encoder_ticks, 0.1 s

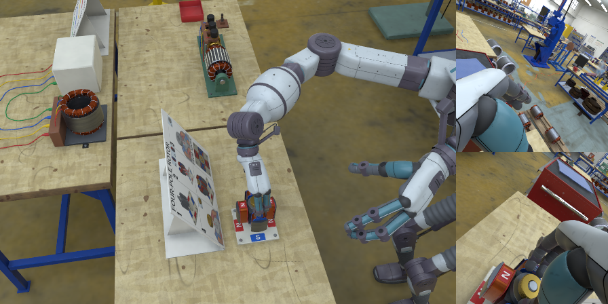R joints 123 28 -91 79 119 -66 -50, 798 29 152, 0 -1 -100, -9 100 -1, 45, tips 22 25 153, 34 90 154, 9 91 154. L joints 33 132 28 124 -104 67 -26, 668 323 577, 81 -27 -52, -30 -95 3, 119, tips 21 14 152, 30 -130 154, 6 -130 154. Torso joints 386. Base. Camera 963 770 1267, -6 -65 -76, -100 10 0
3453,2363,1017,2941,3403,1301,1476,45,22,25,153,34,90,154,9,91,154,2424,3545,2361,3462,867,2807,1749,119,21,14,152,30,-130,154,6,-130,154,386,0,0,2048

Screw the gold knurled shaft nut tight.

3436,2277,1049,2792,3478,1082,1174,45,22,25,153,34,90,154,9,91,155,2426,3544,2361,3461,869,2807,1746,119,21,14,152,30,-130,154,6,-130,154,384,0,0,2048
